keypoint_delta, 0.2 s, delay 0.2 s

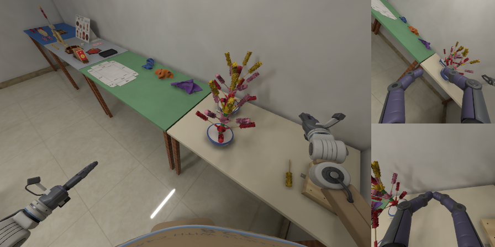R 520 428 409, 47 28 84, 79 29 -54, 0, tips 0 -7 146, 0 6 147. L -345 491 224, 44 16 88, 68 -71 -21, 41, tips 0 29 146, 0 -29 147. Base. Head -6 49. Camera 764, 0 75 66, 100 0 0

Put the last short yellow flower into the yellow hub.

R504553457459518517527533473t500478500i500523500 L500500499497503502503497500i500500500 B500500500 E500500
